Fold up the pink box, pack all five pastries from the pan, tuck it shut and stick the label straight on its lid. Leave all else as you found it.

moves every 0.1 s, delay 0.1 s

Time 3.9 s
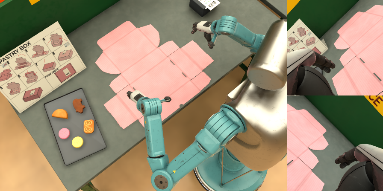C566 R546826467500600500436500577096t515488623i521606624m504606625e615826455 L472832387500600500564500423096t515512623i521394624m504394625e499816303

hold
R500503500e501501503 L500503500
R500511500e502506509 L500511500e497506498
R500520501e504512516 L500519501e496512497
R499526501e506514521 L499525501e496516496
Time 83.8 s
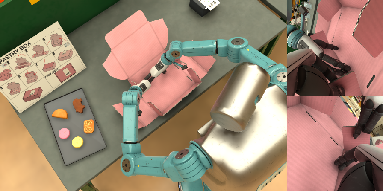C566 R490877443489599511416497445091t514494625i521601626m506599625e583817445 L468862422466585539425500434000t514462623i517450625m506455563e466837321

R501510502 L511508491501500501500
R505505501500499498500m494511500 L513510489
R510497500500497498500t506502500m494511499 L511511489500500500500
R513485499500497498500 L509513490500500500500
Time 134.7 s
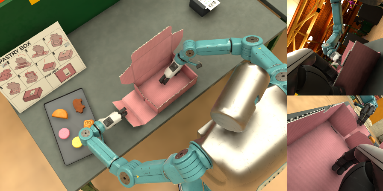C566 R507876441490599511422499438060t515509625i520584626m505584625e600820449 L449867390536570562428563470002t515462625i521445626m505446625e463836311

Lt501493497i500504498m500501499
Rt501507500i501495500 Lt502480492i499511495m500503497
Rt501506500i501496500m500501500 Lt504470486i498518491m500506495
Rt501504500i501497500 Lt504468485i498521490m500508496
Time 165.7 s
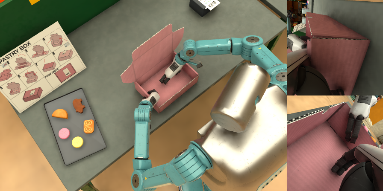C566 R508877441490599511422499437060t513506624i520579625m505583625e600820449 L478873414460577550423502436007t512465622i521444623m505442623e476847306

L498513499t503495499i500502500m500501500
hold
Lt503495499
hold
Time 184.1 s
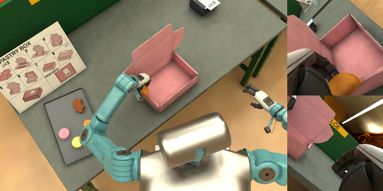C566 R598848400468582547454443568060t515509624i521584625m505584625e657799302 L476847416491600499439493421042t515482624i521425625m504426625e421833350

L536502539503508499500
L536501540503507499500
L536501540503506499500
L537501539503507499500
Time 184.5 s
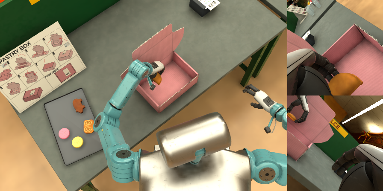C566 R598848400468582547454443568060t515509624i521584625m505584625e657799302 L492848432492600503431496428042t515482624i521425625m504426625e436830363

L535504538503507499500
L530513535503506499500
L523524529503504499500
L511538518502502499500
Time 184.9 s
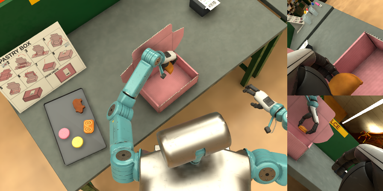C566 R598848400468582547454443568060t515509624i521584625m505584625e657799302 L507853449493600507424499435042t515483624i521425625m504426625e454823373

L501547509
L497549503t502486498
L498544500501500500500
L499532499
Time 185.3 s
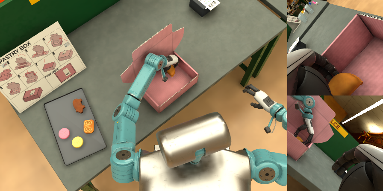C566 R598848400468582547454443568060t515509624i521584625m505584625e657799302 L508872451493599508423500436042t516483625i521425625m504426625e457828371

L499519500
L499508500
hold
hold
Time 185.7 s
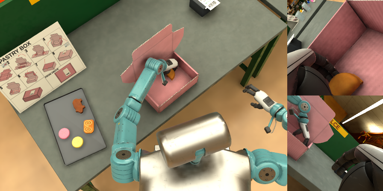C566 R598848400467582547454443568060t515509624i521584625m505584625e657799302 L507876451493599508423500436042t516483625i521425625m504426625e458829370

L500501500t500493499i500505499m500502499
Lt500501500i500501500m500501500
Li500499500m500499500
Lt500501500i500498500m500498500
Lt500501500i500497500m500497500
Lt500502500i500496500m500497500
Lt500505500i500492500m500494500
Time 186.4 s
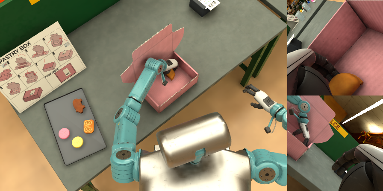C566 R598848400467582547454443568060t515509624i521584625m505584625e657799302 L507876451493599508424500436047t516486625i521424625m504423625e458829370

Lt500504500i500491500
Lt500502500i500492500
Li500495500
hold
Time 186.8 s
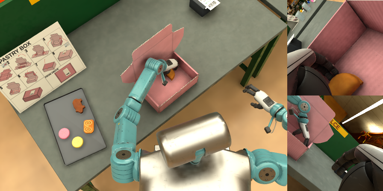C566 R598848400467582547454443568060t515509624i521584625m505584625e657799302 L507876451493599508424500436058t516489625i521415625m504418625e458829370

hold
L500500500
L500499500i500500501
L500490499
L501476498i500502501
L502465497i500503500
L502462496
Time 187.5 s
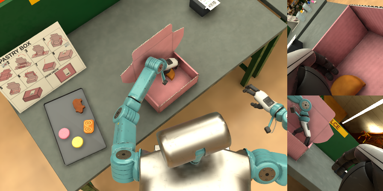C566 R598848400467582547454443568060t515509624i521584625m505584625e657799302 L508870450493599508423500436057t516489625i521416626m504418625e456828371

L502463495
L502463495
L501471496
L500485499
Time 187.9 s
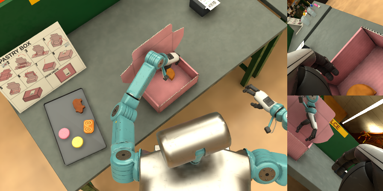C566 R598848400467582547454443568060t515509624i521584625m505584625e657799302 L509856448493599509424500436056t516489625i521417626m504418625e455825372

L500497500
hold
hold
hold
L484498484505504500500t500503500i500497500m500496500
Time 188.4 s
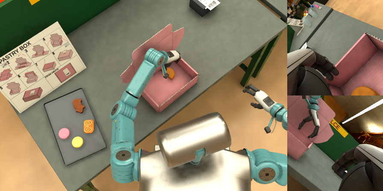C566 R598848400467582547454443568060t515509624i521584625m505584625e657799302 L509852448493599508424500436056t516489625i521417626m504418625e454824373

L468495467511509500500t500509500i500491500m500491500
L458494459513511501500t500512500i500489500m500488500
L458495459513511501500
L458497461512510502500
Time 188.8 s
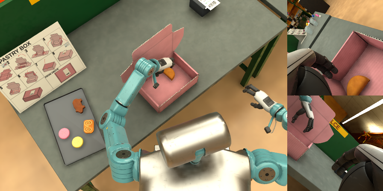C566 R598848399467582547453443568060t515509624i521584625m505584625e657799302 L497850438494597522418508444072t515496625i521409626m504410625e439832364

L456498464511509502500
L454499467510508502500
L452501469509507502500
L451502470508507502500
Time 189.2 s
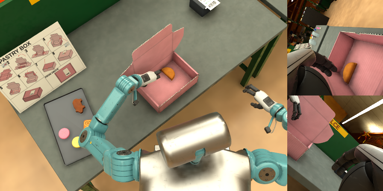C566 R598848400467582547454443568060t515509624i521584625m505584625e657799302 L477849422496591540410515458081t515502625i521406626m504405625e412832340

L451502471507507502500
L451503472507506503500
L451503472505506503500
L452503472501506502500e473454459
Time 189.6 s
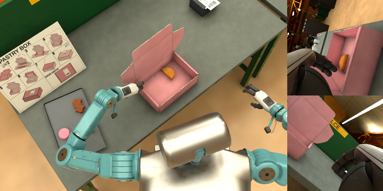C566 R598848400467582547454443568060t515509624i521584625m505584625e657799302 L456850411498586551406516469081t515502625i521406626m504405625e395818319

L453504473497506502500e483463466
L455505473493506502500e493481473
L456505473489506501500
L456505472485506501500
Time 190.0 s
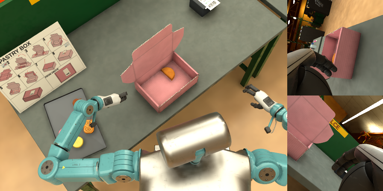C566 R598848400467582547454443568060t515509624i521584625m505584625e657799302 L436851400500589546403512477081t515502625i521406626m504405625e390809306

L456506472482506502500
L457507472480506502500
L458508472480506501500
L458510472480506501500
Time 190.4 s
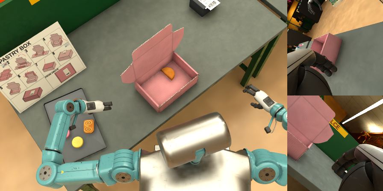C566 R598848400467582547454443568060t515509624i521584625m505584625e657799302 L420854389501596527402506483081t515502625i521406626m504405625e390806305

L461513474481505502500e494477514
L472523481486503502500
L485530489491502501500
L493522495
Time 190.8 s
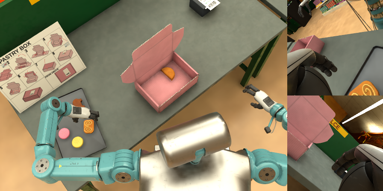C566 R598848400467582547454443568060t515509624i521584625m505584625e657799302 L405860379501600503401501490081t515502625i521406626m504405625e388799310

hold
hold
hold
hold
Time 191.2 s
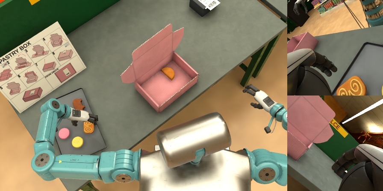C566 R598848399467582547454443568060t515509624i521584625m505584625e657799302 L403865378500600500400500490081t515502625i521406626m504405625e387797313

L500509501505503501500t500496500i500503500m500505500
L501517501509506501500
L501520501508506500500
L500518501504504500500t499501500i500499500m501500500
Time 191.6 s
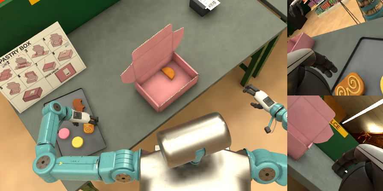C566 R598848400467582547454443568060t515509624i521584625m505584625e657799302 L403870378500600508400500496074t516498625i521409626m504410625e388800311

L500513501t500496500i500502500m500501500
L500508500t500499500i500500499
L500504500t500499500i500499500
Lt500494500i500503500m500503500
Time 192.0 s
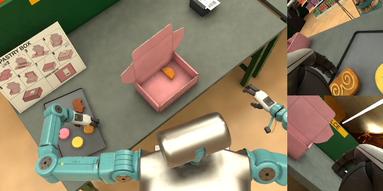C566 R598848400467582547454443568060t515509624i521584625m505584625e657799302 L403875378500600510400500498071t515496625i521409625m504411625e389804311

Lt500499500i500502500m500501500
Lt500495500i500505500m500502500
Lt500502500i500499500m500499500
Lt500497500i500504500m500505500
Li500504500
Lm500505500
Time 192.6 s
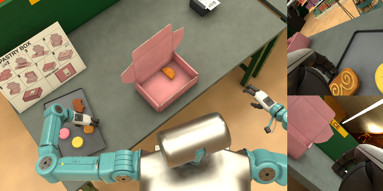C566 R598848400467582547454443568060t515509624i521584625m505584625e657799302 L403875378500600510400500498066t515493625i521412626m504413625e389804311

Lt500497500i500504500m500503500
Lt500497500
Lt500501500i501500500m500501500
Lt500497500i500502500m500502500
Lt500499500i500501500m500501500
Lt500497500i500502500m500501500
Lt500492499i500506499m500502499
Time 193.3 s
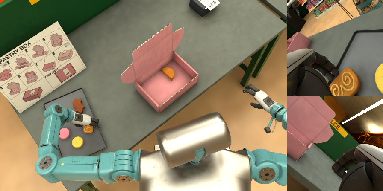C566 R598848400467582547454443568060t515509624i521584625m505584625e657799302 L403875378500600510400500498054t516488625i521419626m504419625e389804311

Lt500499500i500500499m500499500
Li500499500m500499500
L500501500t499503500i500497501
L500502500
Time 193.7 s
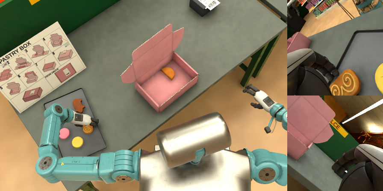C566 R598848400467582547454443568060t515509624i521584625m505584625e657799302 L403875378500600510400500498051t515486625i521420625m504419625e389804311

L500504500t500501500
L500504500
L500503500501500500500
L500502500
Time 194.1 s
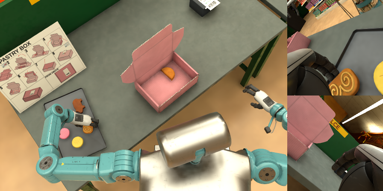C566 R598848400467582547454443568060t515509624i521584625m505584625e657799302 L403876378500600510400500498054t515488625i521418626m504419625e389806312

Li500501499
hold
hold
Lt500497500i500503500m500503500
Lt500495500i500505500m500505500
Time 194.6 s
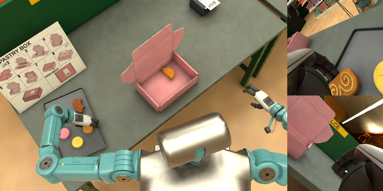C566 R598848400467582547454443568060t515509624i521584625m505584625e657799302 L403876379500599511400500498054t515488625i521419625m504419625e389806311

hold
Lt500500499i500505500m500501500
Lt500497499i500501500
Lt500492499i500504500m500502499
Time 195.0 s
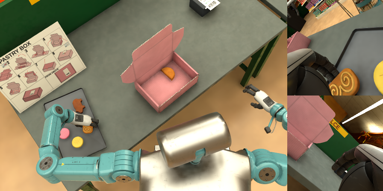C566 R598848400467582547454443568060t515509624i521584625m505584625e657799302 L404876379500599511400500498050t515487624i521422625m504422625e389806311

Lt501486499i500507500m500504499
Lt501486499i500508499m500505499
Li500509499m500506499
hold
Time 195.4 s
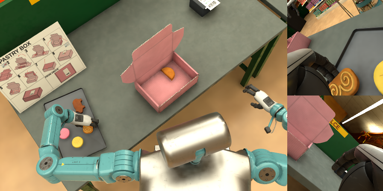C566 R598848400467582547454443568060t515509624i521584625m505584625e657799302 L404876379500599511400501498047t515484624i521422625m504422625e389806311

hold
Lt500487498
Le503511498
Le507521496
Le509526496
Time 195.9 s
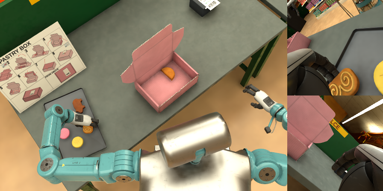C566 R598848400467582547454443568060t515509624i521584625m505584625e657799302 L404876379500599511400501498047t515485624i521422625m504422625e390807311

L500495500e508521497
L500485500e503509497
L501471501e498494496
L504458501500499500500
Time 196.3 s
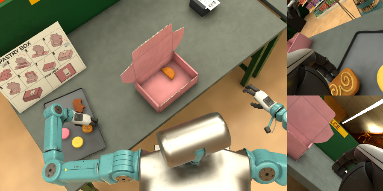C566 R598848400467582547454443568060t515509624i521584625m505584625e657799302 L404870379500599511400500498047t515485624i521423625m504422625e392814309

L514455505503494500500
L529463511507489499500
L542474517509486499500
L547482521510486498500
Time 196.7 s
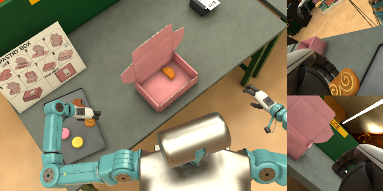C566 R598848400467582547454443568060t515509624i521584625m505584625e657799302 L412855382499598517401501487047t515485624i521423625m504422625e392812305

L549489523511488497500
L549494525512490497500
L550496527512492497500
L550498527512493498500
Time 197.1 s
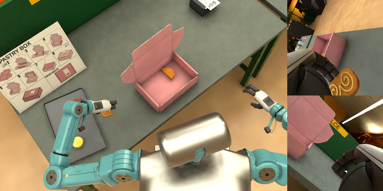C566 R598848400468582547454443568060t515509624i521584625m505584625e657799302 L435851393498594534405508470047t515485624i521423625m504422625e394818306

L549500528512493498500
L549501528511494497500
L549500529509494497500e520532530
L549500530507493497500e531539537
